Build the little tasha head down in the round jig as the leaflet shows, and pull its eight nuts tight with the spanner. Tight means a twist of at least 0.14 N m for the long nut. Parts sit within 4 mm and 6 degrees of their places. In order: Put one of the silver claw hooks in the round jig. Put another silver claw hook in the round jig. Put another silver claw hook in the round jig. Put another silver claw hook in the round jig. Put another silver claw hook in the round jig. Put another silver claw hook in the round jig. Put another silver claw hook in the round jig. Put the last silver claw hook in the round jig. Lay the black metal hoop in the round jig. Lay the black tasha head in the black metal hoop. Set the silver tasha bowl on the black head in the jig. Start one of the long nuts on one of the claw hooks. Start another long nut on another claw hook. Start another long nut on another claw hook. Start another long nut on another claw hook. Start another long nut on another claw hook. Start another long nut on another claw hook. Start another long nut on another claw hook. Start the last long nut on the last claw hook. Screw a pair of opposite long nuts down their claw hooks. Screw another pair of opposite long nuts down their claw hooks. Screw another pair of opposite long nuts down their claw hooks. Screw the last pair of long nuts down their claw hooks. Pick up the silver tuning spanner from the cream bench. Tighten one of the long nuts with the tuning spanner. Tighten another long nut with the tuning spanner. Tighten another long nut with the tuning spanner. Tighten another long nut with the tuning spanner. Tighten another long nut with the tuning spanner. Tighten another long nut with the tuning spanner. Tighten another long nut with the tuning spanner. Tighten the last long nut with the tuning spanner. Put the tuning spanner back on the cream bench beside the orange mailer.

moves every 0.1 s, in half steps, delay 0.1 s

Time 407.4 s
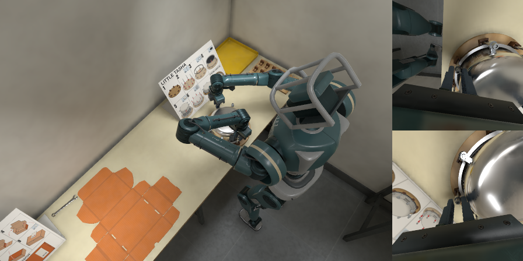C561 R505821464500600501539500408018e580772468 L534821411500600501431499573019e473735377

R500500500500402500500 L500500500498402499500
R500500500500388500500 L500500500500388500500
R500500500498388499500 L500500500501386498500
R500500500498388499500e501480510 L498500499501386498500
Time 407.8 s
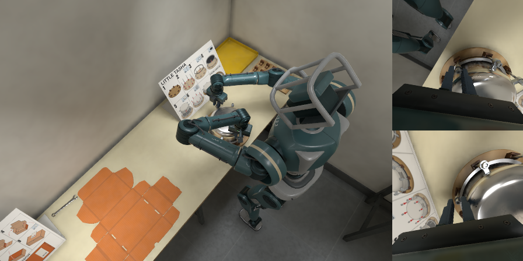C561 R505821464500600501583501445018e581770469 L534821411500600501403500523019e473737377

R500500500500384500500 L500500500498386499500
R500500500500386500500 L500500500498386499500e496516495
R500500500498386499500 L500500500500386500500
R500500500498386499500 L500500500501386498500
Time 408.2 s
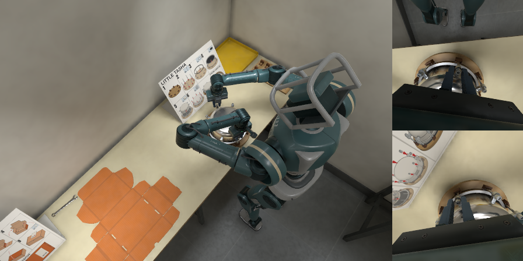C561 R505821464499600501596500528018e581766471 L533821411500600501420501440019e471742375

R500498500500388500500e499484504 L501500498501388498500
R500500500500386500500 L501500498500386500500
R500500500500386500500 L500502500498386499500
R500500500501388498500 L499502502499386497500
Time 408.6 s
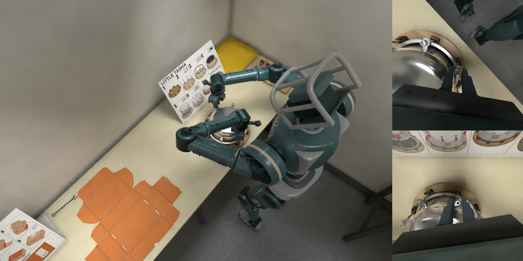C561 R505821464499600500540500592018e581764472 L534821411500600501495501400019e471747373

R500500500501386498500e498484503 L498500499500386500500e498518492
R501500498498384499500 L501500498500386500500
R502500501498386499500 L502500501501386498500
R500500500500386500500 L500500500499386497500e498522489
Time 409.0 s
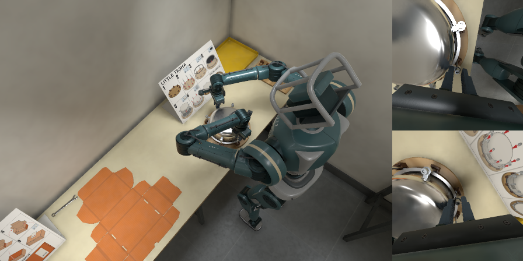C561 R505821464500600500456500590018e580761472 L534821411500600501573501431019e471752371

R500500500500388500500 L498500499498388499500
R502500501500388500500e498488503 L498500499500386500500
R500500500500386500500 L500500500500386500500
R500500500500386500500 L500500500501386498500
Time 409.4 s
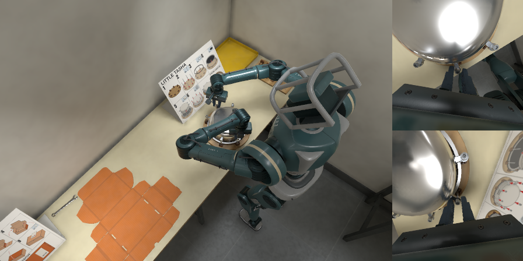C561 R505821464500600500403500524018e580759473 L533821411500600501599500512019e471757369

R498500499498386499500 L500502500501386498500e503522492
R500500500500386500500 L500500500500388500500
R500500500500394500500 L500500500498394499500
R502500501500434500500e501492503 L500500500501434498500
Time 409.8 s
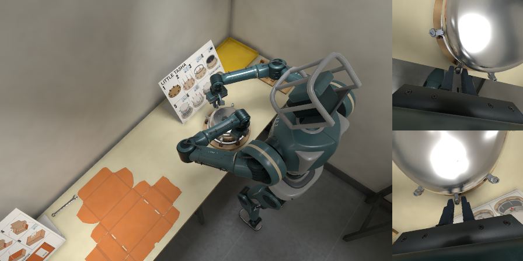C561 R505821464500600500419500441018e580758473 L533821411500600501555499584019e471762367

R500500500 L500500500500478500500
hold
hold
R500500500500500500482 L500500500500502500482
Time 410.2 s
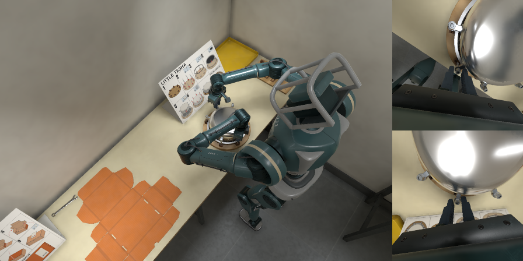C561 R505821464500600500440500420018e580757473 L534821411500600501528499596019e472765367

hold
hold
hold
hold
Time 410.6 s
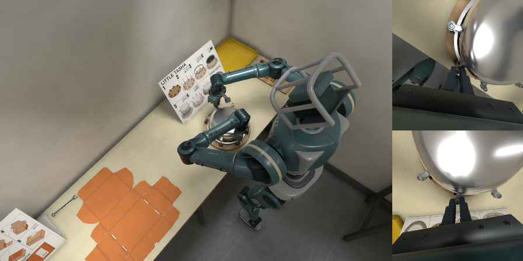C561 R505821464500600500440500420010e580757473 L534821411500600501529499596011e472765367

hold
R500500500500548500500 L500500500500548500500
R500500500500598500500 L502500501500596500500e494474508
R500500500500614500500 L502500501500612500500
R500500500500614500500e498504499 L501500503500614500500
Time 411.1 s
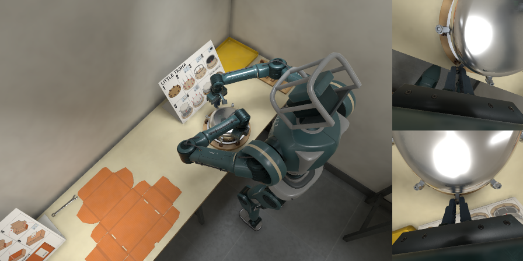C561 R505821464500600500415500447010e580758473 L534821411500600501560499580011e471762368

R500500500500614500500 L501500503500614500500
R500500500500614500500 L499500502500614500500e497474508
R500500500500614500500 L500500500500616500500
R500500500500614500500 L502500501502614501500
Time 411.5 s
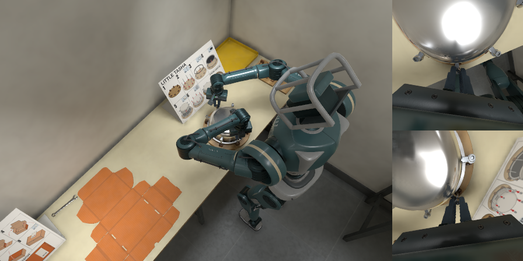C561 R505821464500600500405500530010e580759473 L534821411500600500600500505011e471757370

R500500500500616500500 L502500501502614501500e497474508
R499500502500614500500e501506498 L502500501500614500500
R499500502502614501500 L502500501500616500500
R500500500502614501500 L502500501500614500500
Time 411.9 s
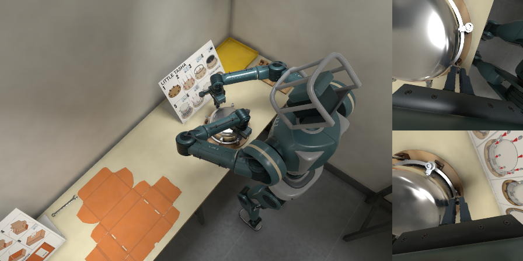C561 R505821464500600500462500593010e580762472 L533821411500600500568500427011e471751371

R500500500500614500500e501508498 L502500501500614500500
R500500500500614500500 L502500501500614500500
R500500500502614501500 L502500501503614499500e503476507
R500500500502614501500 L502500501503614499500
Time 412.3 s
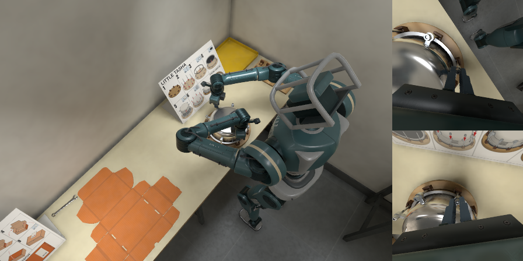C561 R505821464500600500547500588010e580764472 L533821411500600500487500401011e471747373

R499500502500616500500 L502500501502614501500
R499500502500614500500 L502500501500614500500
R500500500502612501500e503510499 L502500501500614500500
R500500500502614501500 L502500501502614501500
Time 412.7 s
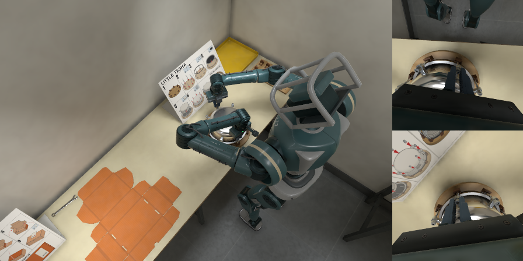C561 R505821464501600500598499521010e580767470 L533821411500600500416500446011e472742375

R499500502502614501500 L502500501502614501500e503478507
R499500502502614501500 L502500501500614500500
R500500500502614501500 L502500501500614500500
R500500500501606503510e501512496 L502500501500606500510
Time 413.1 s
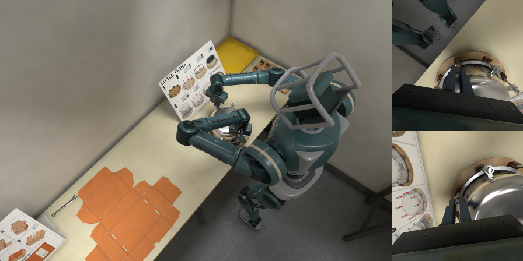C561 R505821464500600500579500439010e580770469 L534821411500600500404500529011e473738377

R500500500499566502508 L500500500501568498508
R499500502500524500500 L499500502
L499500502500502500500
hold
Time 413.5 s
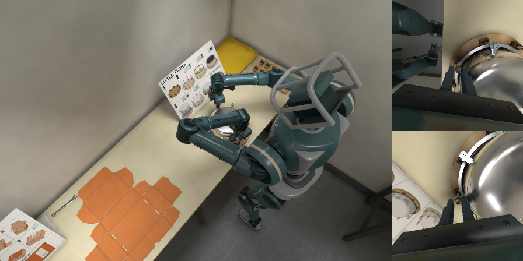C561 R505821464500600500538500408018e581771468 L534821411501600501431500573018e473735377

hold
R501500498500450500500 L500500500500462500500
R501500498500402500500 L498500499500422500500e496508495
R500500500500388500500 L497500501500408500500
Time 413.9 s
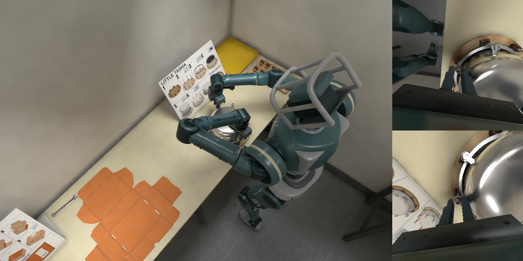C561 R505821464500600500552500415018e581771468 L534821411501600500423500564018e473736377

R500500500498386499500 L497502501500408500500
R502502501498386499500 L498502499500410500500
R500500500500386500500e501482510 L501500498500408500500
R500500500500386500500 L501500498500408500500e497512498
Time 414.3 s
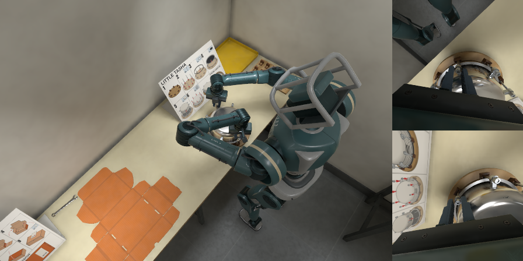C561 R505821464500600500599500484018e581768470 L533821411500600501400500500019e472739376

R500498500500386500500 L500500500501410498500
R500500500500384500500 L500500500501408498500
R500500500498386499500 L500500500498408499500
R499500502498386499500 L500500500498410499500e498512496
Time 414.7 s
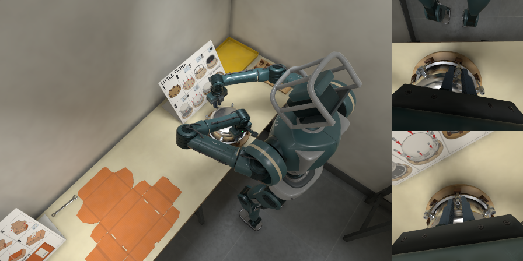C561 R505821464499600500575500566018e581765471 L534821411500600501424501435019e471743374

R500500500500386500500 L500500500500410500500
R500500500500386500500e499486504 L500500500500410500500
R500498500500386500500 L500500500500408500500
R500500500500386500500 L500500500500408500500
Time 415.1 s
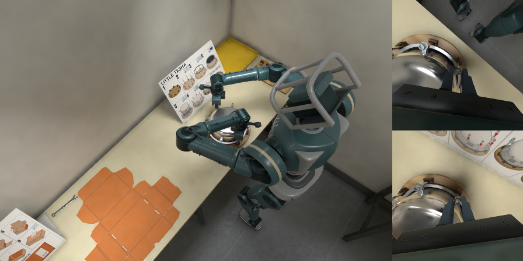C561 R505821464500600500498500600018e580762472 L534821411500600501482501402019e471746373

R500502500500386500500 L497500501500408500500
R500500500500386500500e498488503 L496502499498408499500
R500500500500386500500 L500502500499410497500
R502500501500386500500 L500500500500410500500e499514494
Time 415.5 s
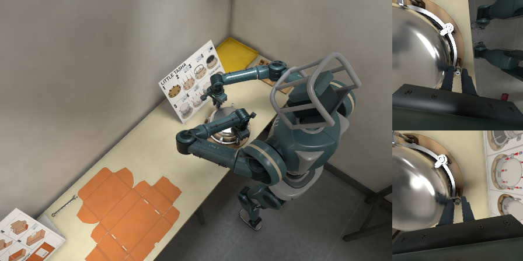C561 R505821464500600500422500563018e580760473 L533821411500600500551500414019e471751372

R502500501500386500500 L500500500500408500500
R500500500500386500500 L498500499500408500500
R498500499500386500500e494488501 L496502499500410500500
R498500499500386500500 L500502500500410500500
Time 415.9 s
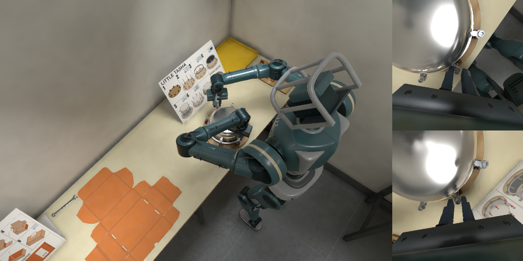C561 R505821464500600500402500481018e580759473 L534821411500600501594500466019e471755370

R500500500500396500500 L502500501500416500500e503512499
R500500500500436500500 L500500500500448500500
R500500500500476500500
hold
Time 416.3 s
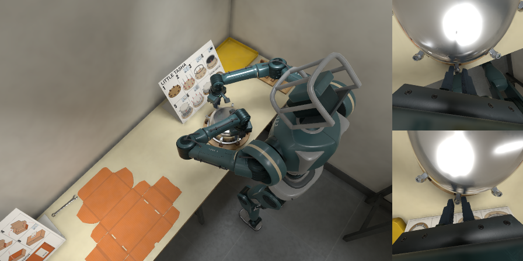C561 R505821464500600500438500421018e580757473 L534821411500600501597500522019e471757369

L500500500500500500500
hold
R500500500500500500482 L500500500500500500482
hold
hold
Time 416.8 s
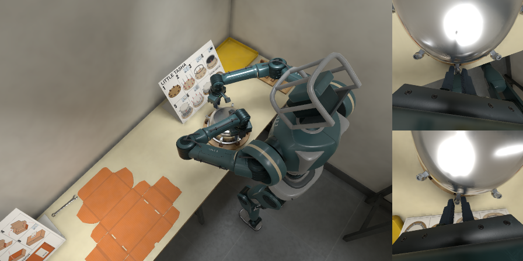C561 R505821464500600500440500420012e580757473 L533821411500600501597500524013e471758369

hold
hold
hold
R500500500497546501500 L502500501501540498500
R499500502496592502500 L503500499504582498500
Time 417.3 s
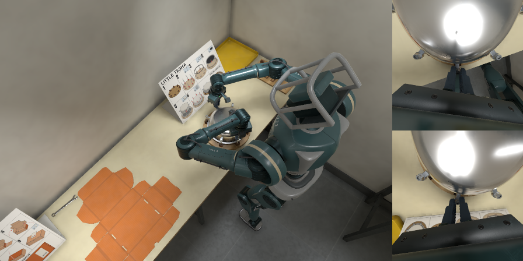C561 R505821464500600500440500420010e580757473 L533821411500600501597500524011e471758369

R499500502494606501500e505504503 L503500499507596497500
R498500499494606501500 L503500499506594499500
R498500499496606499500 L502500501504594501500
R498500499497606498500 L502500501503596502500e498474506
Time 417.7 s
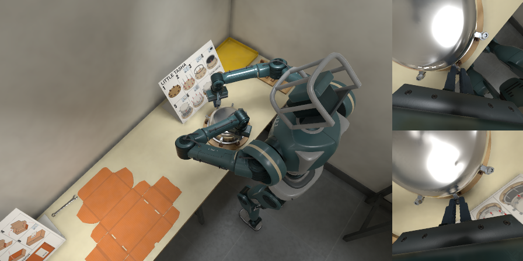C561 R505821464498600497401498483010e581759474 L534821411502600504591499458011e470754368

R498500499498606496500 L502500501502594504500
R498500499498606496500 L502500501502594504500
R498500499497608498500 L500500500503596502500
R498500499498608496500e503504499 L500498500503596502500
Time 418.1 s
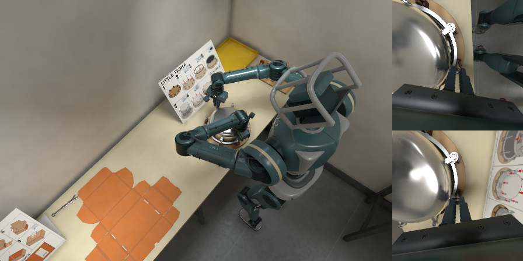C561 R505821464498600497420501560010e581761473 L534821411503600503540502408011e470749370

R500500500498606496500 L500498500504594505500
R500500500498606496500 L501500503504594505500
R500500500498608496500 L501500503505596503500e502472508
R499500502498608496500 L502500501503596502500
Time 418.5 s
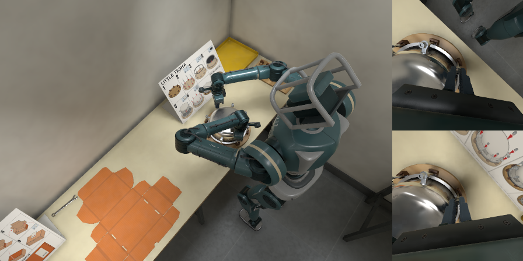C561 R505821464498600497489503599010e581763473 L534821411503600503469504405011e470746372

R499500502498608496500e501504498 L502500501502596504500
R499500502498606496500 L502500501503596502500
R499500502498608499500 L502500501503596502500
R499500502498608499500 L502500501505594503500
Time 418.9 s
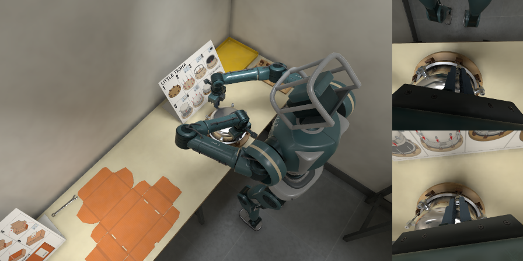C561 R505821464499600496565504576010e581764472 L534821411503600503413504451011e471740374

R499500502498608496500e501508496 L503500502503596502500
R498500503498598496510 L503500502502590501510
R496500502500562500508 L504500501503556499508
hold
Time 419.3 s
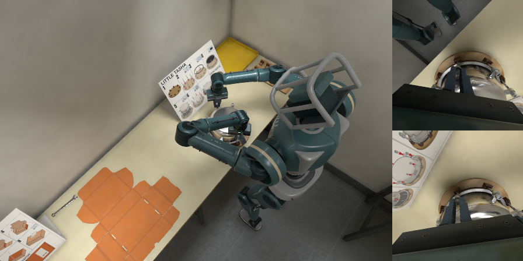C561 R505821464499600496600501506011e581767471 L533821411502600503402502520012e472736375

L500500500500502500500
R500500500500500500500
R502500501
hold
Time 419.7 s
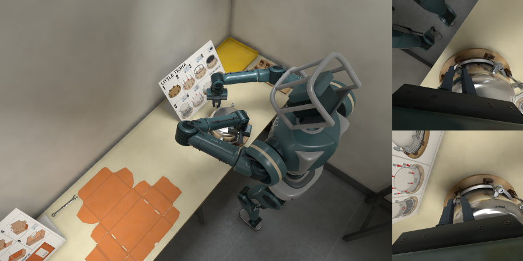C561 R505821464498600497600502496018e582767471 L534821411503600504404502528019e472736375

hold
hold
R508484506504502498500 L492484494496488502500
R522470514508504496500 L483470486492472504500
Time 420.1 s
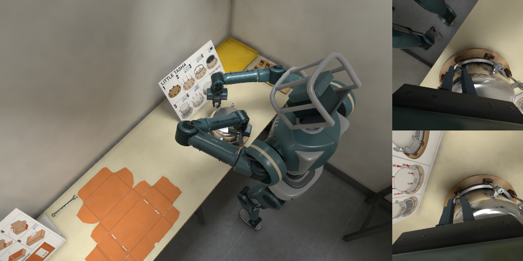C561 R505821464498600497600502496018e582767471 L534821411503600503404502526019e472736375

R551472531505508496500 L465474477493442503500
R582482547501512498500e577498551 L448488466497414501500e473492432
R597486557500516500500e596498554 L440494460498402499500e471496416
R602486560500518500500e599498546 L441494459498400499500
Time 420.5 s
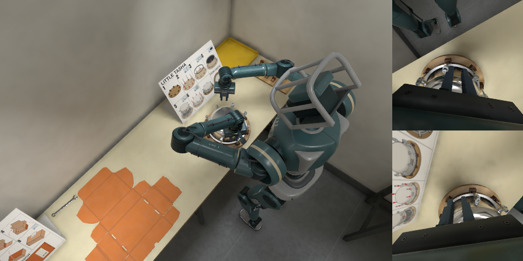C561 R518815472499600500599501489018e591765478 L525816405501600500403501476019e468733366

R602486560498518499500e603500537 L441494459499398502500
R603486561498518499500e603494530 L440494460499398502500
R603486561501518498500e600486523 L440494460499398502500
R603486561499518497500 L438494459497398501500
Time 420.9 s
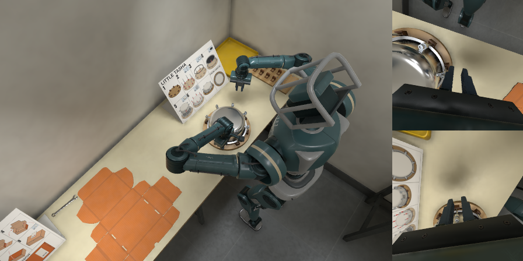C561 R541812486499600500597501475018e614765487 L511815396501600500449501414019e464734346

R600486559498516499500 L440494460498400499500
R602486560498516499500 L440494460499398502500
R603486561500518500500 L441494459499396502500e516508417
R598486558500518500500 L441494459499400502500e520504422
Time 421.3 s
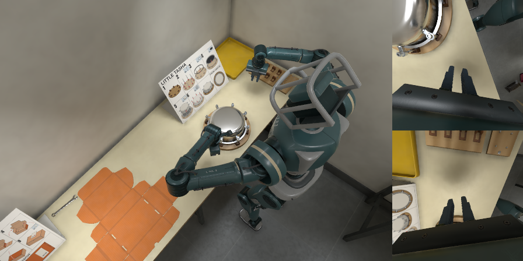C561 R564809500499600500593500463018e636762489 L498813387501600500525500403019e465737324

R587488553501516498500 L441496459499400502500
R574490544499512497500 L440496460500398500500
R554492531498508499500 L438494459498398499500
R536496521500506500500 L439494458497398501500
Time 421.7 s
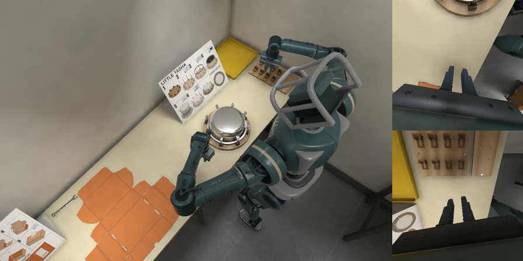C561 R582806511500600500588500453018e652757487 L485812378501600501586500449019e471739307

R518498512 L441494459499396502500
L440494460499398502500
L438494459499398502500
L440494460500398500500
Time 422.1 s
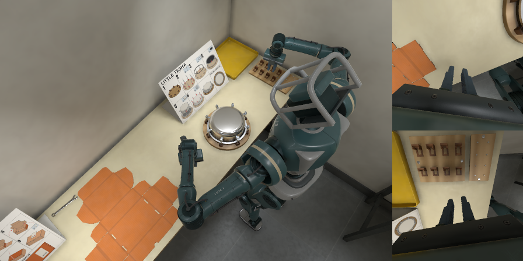C561 R585806513500600500587500451018e656756485 L471811369501600500597499525019e477741296

L441494459500398500500
L441494459499398502500e519510479
L440494460499398502500e515512484
L442494461499398502500e513508487
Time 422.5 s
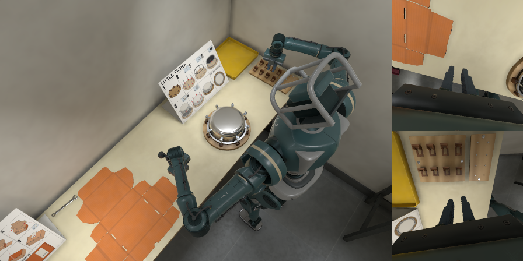C561 R585806513500600500587500451018e656756486 L458810360500600500551499586019e482743290

L441494459500398500500e511504491
L441494459500398500500e506504494
L440494460499398502500e504504498
L442494461499398502500e500502500
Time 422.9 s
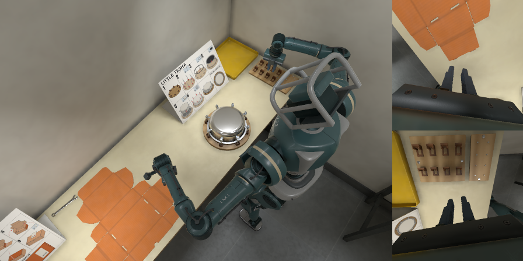C561 R585806513500600500587500451018e656756486 L445808351501600500474500597019e484745287

L442494461499398502500e498500503
L443494460499400502500
L445494464499406502500
L452496468500416500500
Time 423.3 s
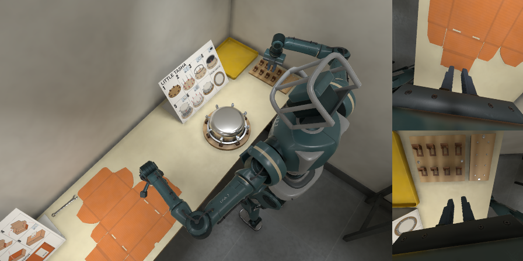C561 R585806513500600500587500451018e656756486 L432807342500600500414500551019e484745288

L460496474500430500500
L468496479499446502500
L482498488499470502500
hold
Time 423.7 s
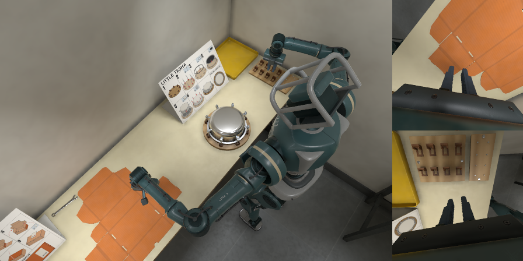C561 R585806513500600500587500451018e656756486 L424806337500600500400500505019e482744290

hold
hold
hold
B499502499
B497504498
